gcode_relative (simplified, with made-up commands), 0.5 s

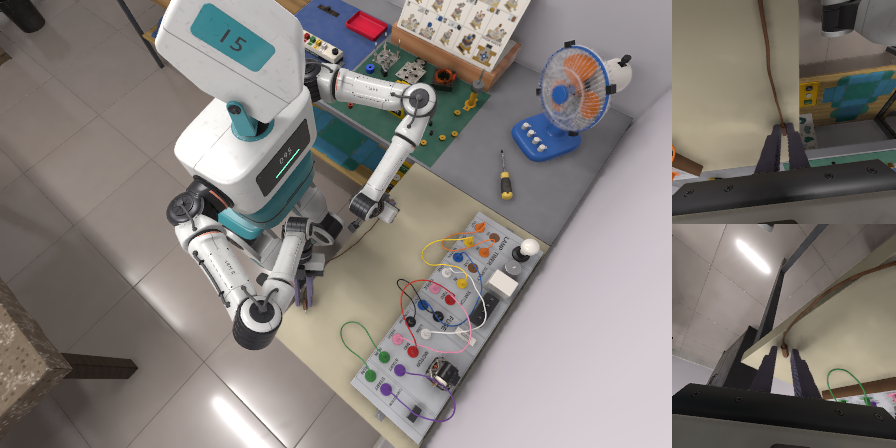R 311 -236 22, 28 -50 -82, 87 49 0, 25. L 365 186 17, 6 57 -82, -99 10 0, 12. Base. Camera 564 -332 1096, -26 31 -91, 84 54 -6

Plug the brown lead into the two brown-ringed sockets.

T1 G91 G1 X0.2 Y0.1 Z-4.2 A0.0 B0.0 C0.0 S0.2
T2 G91 G1 X0.0 Y0.0 Z0.0 A0.0 B0.0 C0.0 S0.1
